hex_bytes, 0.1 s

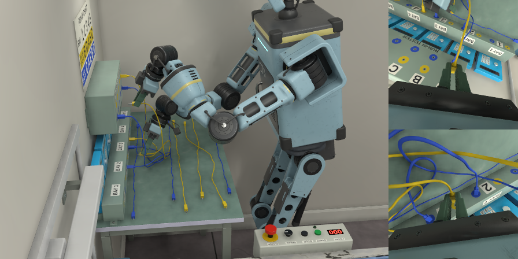R -216 920 1611, -45 82 -35, 8 -35 -93, 11. L -213 653 1501, -50 85 16, 10 25 -96, 11. Base. Camera 982, -1 46 89, 100 2 0

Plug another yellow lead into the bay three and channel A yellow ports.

7EB8008377F98167FEFFF7D77E681780E832817FFF800800800
